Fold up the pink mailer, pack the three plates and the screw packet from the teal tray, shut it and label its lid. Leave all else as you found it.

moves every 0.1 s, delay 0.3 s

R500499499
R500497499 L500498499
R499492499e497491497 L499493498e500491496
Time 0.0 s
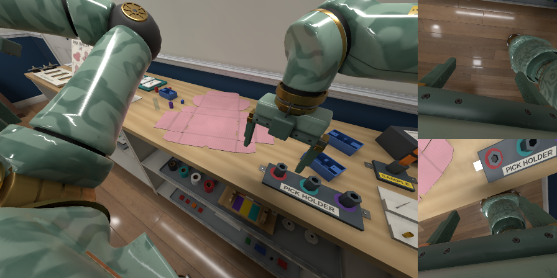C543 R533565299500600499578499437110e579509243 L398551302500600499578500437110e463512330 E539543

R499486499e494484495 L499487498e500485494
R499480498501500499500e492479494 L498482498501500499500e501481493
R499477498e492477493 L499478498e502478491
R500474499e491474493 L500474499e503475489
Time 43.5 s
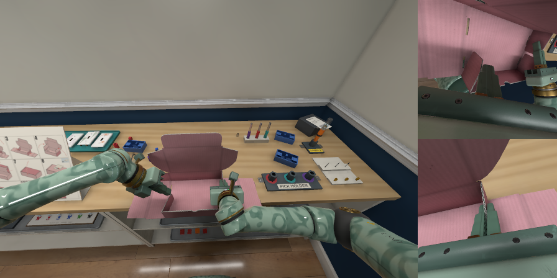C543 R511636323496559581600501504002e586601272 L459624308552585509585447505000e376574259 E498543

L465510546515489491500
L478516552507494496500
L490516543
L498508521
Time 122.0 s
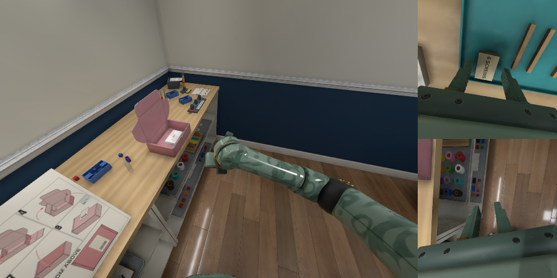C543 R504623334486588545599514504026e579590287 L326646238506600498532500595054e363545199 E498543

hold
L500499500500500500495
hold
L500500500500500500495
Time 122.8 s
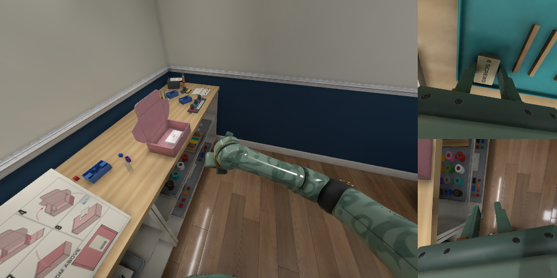C543 R504623334486588545599514504026e579590287 L326648238506600498532500595041e363546201 E498543

hold
L501500500500500500495
hold
hold
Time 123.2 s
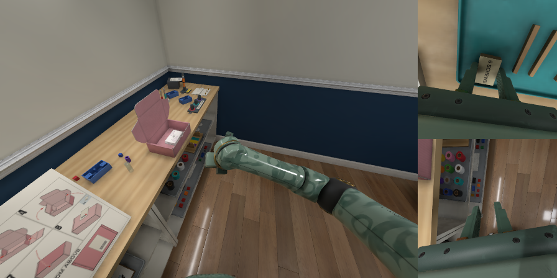C543 R504623334486588545599514504026e579590287 L326648238506600498532500595035e363546201 E498543

L500499499
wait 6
L500485500
L499469501
L498457505e506489483
L498452514e504491489
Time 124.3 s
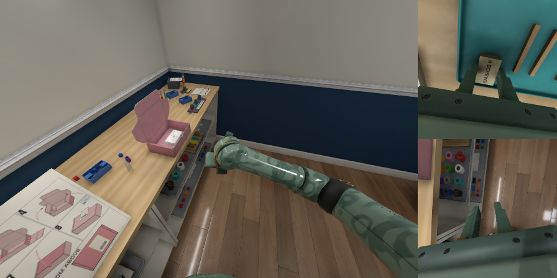C543 R504623334486588545599514504026e579590287 L327648238506600498532500595035e363546201 E498543

L503465529500502500500
L510483544500503500500
L515495555500503500500
L517500560501504500500
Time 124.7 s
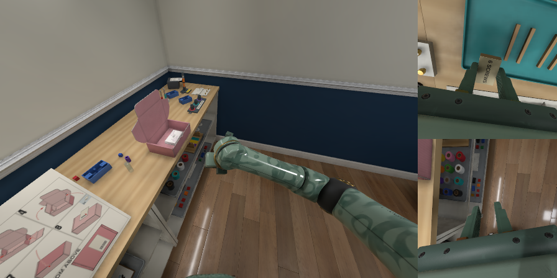C543 R504623334486588545599514504026e579590287 L326631241505600498532500595035e365541195 E498543

L518500561501504500500
L519500561501504501500
L518500560500503501500
L518500561501503501500
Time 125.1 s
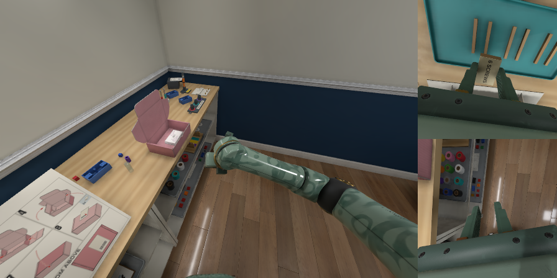C543 R504623334486588545599514504026e579590287 L331627263505600498537500593035e361542207 E498543

L518500561501504501500
L518500560501504501500e508507552
L518500560501503501500
L518498559501503501500
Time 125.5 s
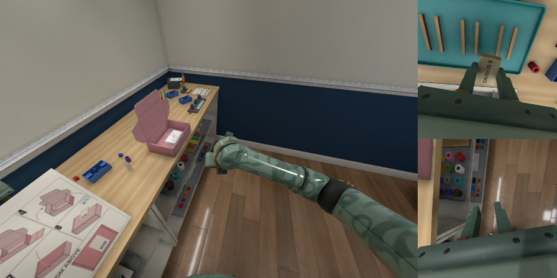C543 R504623334486588545599514504026e579590287 L339627290504600498541500591035e360546228 E498543

L520499554500504500500
L522499548501504501500
L528497541501505501500
L537494534501507501500
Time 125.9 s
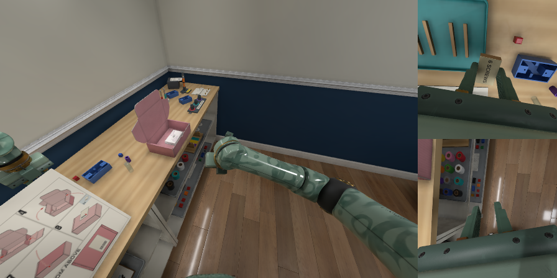C543 R504623334486588545599514504026e579590287 L347628317503600498546500589035e365549252 E498543

L551491519501510501500
R502498499499500501506 L562489505501512501500e497487497
R513493496496499505500 L565489498502513501500
R526487494493497510506 L562492498501514501500
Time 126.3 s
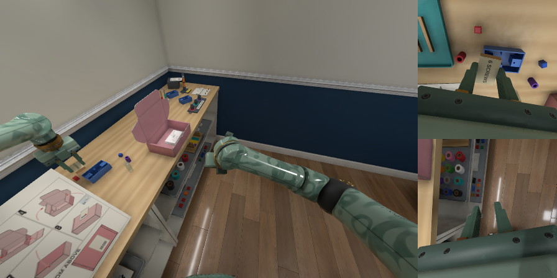C543 R504623334486588545599514504026e579590287 L359626336503600499553500585035e374552269 E498543

R531484494492497512500 L560495500501516501500
R531483494492497512506 L559497501501516500500
R530483493491497512500 L559497502502516500500
R530483493491497512506 L561497503502517501500
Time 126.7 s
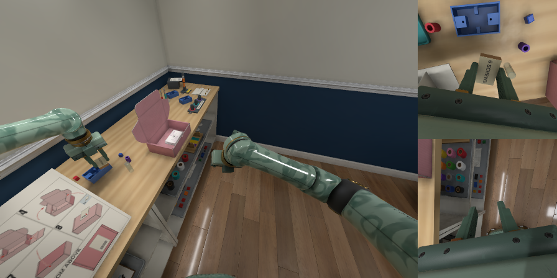C543 R510620333479589540598521505037e587588285 L386623338500600501569500573035e374548269 E498543

R531483494491497512500 L563497502502517501500e522497525
R532483494491496512505 L564498500501516501500
R531482494491496512500 L562498497501514501500
R528482494492497511500 L562499493502513500500
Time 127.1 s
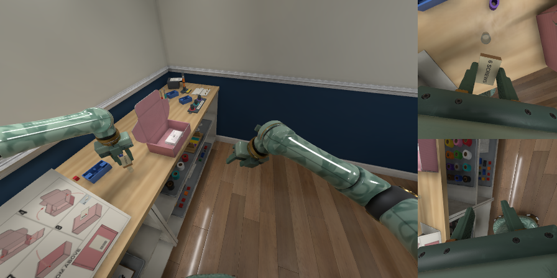C543 R523613331461588527592539506049e604583278 L413622339499600504585499553035e380548276 E498543

R517489496495499507500 L561499489503511500500
R506496498 L561500487502510500500
L560500485502509500500
L560501482502509500500
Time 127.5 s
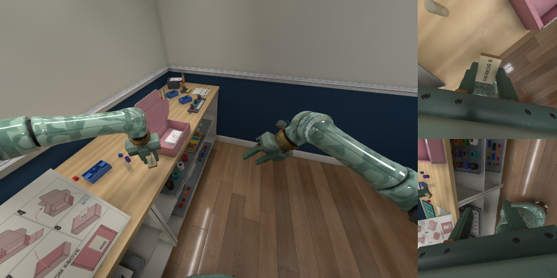C543 R537605328444582513583556504054e616576269 L440621338498600506595500533035e391546286 E498543

L561501481502509500500
L561500481502509500500
L561500481502509500500
L556500483502508499500
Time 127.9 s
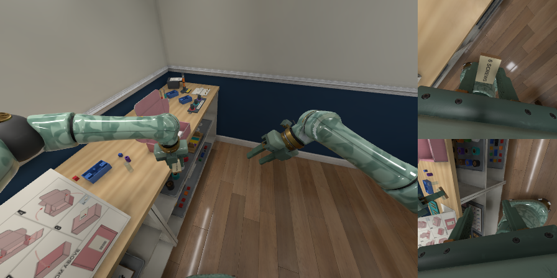C543 R538604328443581512582558503054e617576268 L467621331498599510598500518035e406547295 E498543

L534500489
L511500496
L500500499500500500500
hold
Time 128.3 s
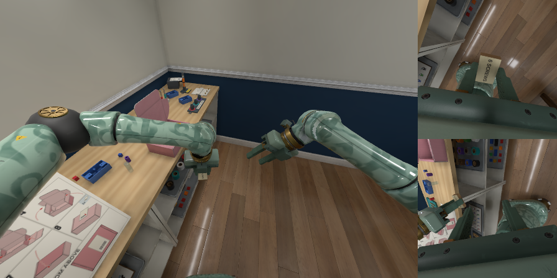C543 R538604328443581512582557503054e617576268 L494621324499599513600500505035e426547301 E498543

hold
hold
hold
L498499500
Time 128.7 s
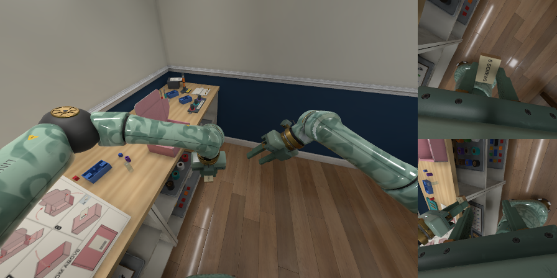C543 R538604328443581512582557503054e617576268 L497621323500599513600500504035e429547301 E498543

hold
L499500500
R499499499
hold
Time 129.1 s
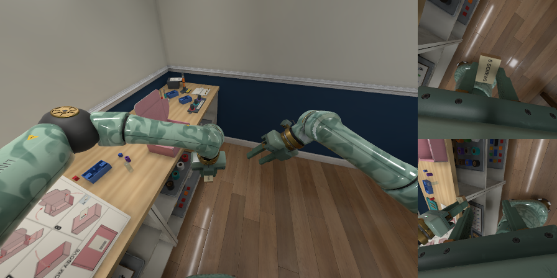C543 R538604328443581512582557503054e617576268 L496621323499599513600500504035e429547301 E498543

L500499500
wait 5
B501500501
B502498505
R500500500 B505496510
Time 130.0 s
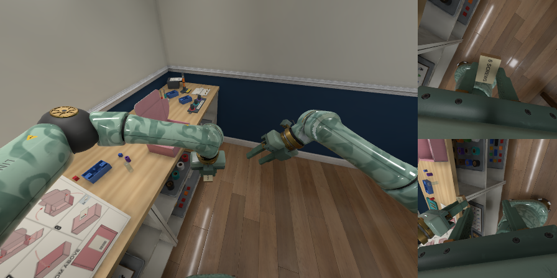C543 R538604328443581512582557503054e617576269 L496621323499599513600500504035e429547301 E498543

B509494516
B512493522
B514491527
B517489532
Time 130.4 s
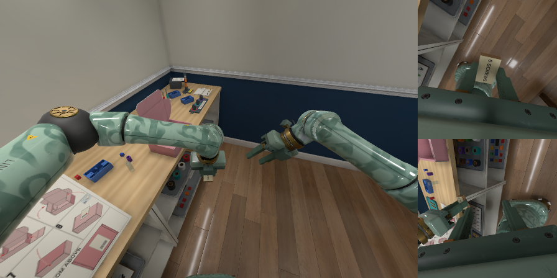C543 R538604328443581512582557503054e617576268 L496621323499599514600500504035e429547302 E498543

B520488536
B522487540
B523486544
B525485547
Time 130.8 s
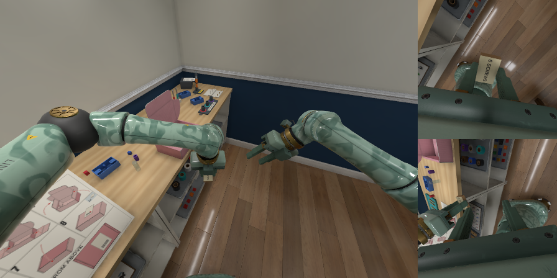C543 R538604328443581512582557503054e617576266 L496621323499599513600500504035e429547301 E498543

B526484548
B527484549
B527484550
B527483550
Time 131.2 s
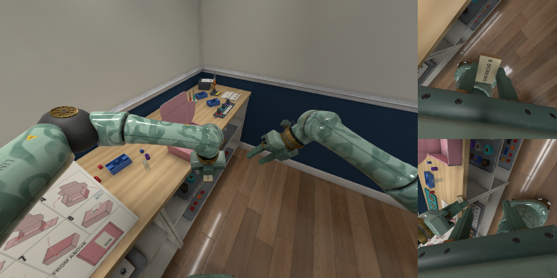C543 R538604328443581512582557503054e617576265 L496621323499599513600500504035e430547301 E498543

B526484549
B526484548
B525485546
B523486543
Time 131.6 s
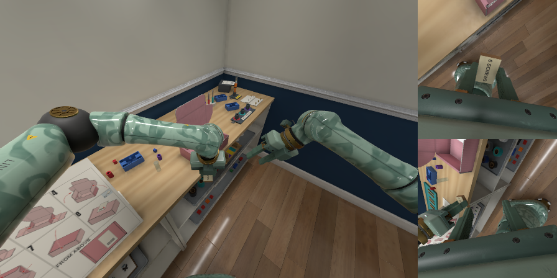C543 R538604328443581512582557503054e617576265 L496621323500599513600500504035e430547301 E498543

B521487539
B519488536
B517489532
B515491527
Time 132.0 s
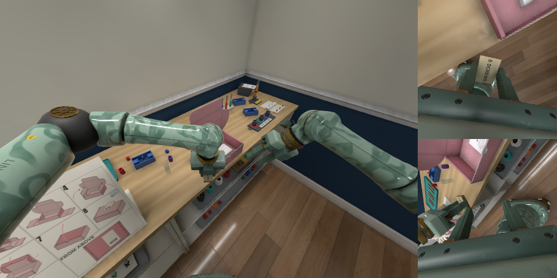C543 R538604328443581512582557503054e617576265 L496621323499599513600500504035e429547301 E498543

B512493521
B508495516
B505496511
hold
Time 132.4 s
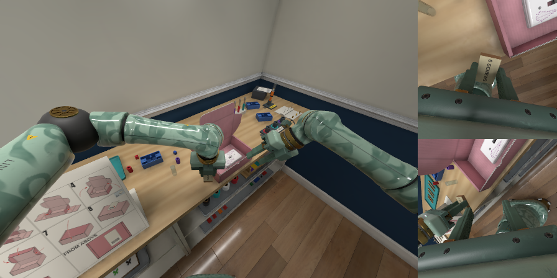C543 R538604328443581512582557503054e617576267 L496621323499599513600500504035e429547301 E498543

B501497503
B502491507
B504483513
B505475519
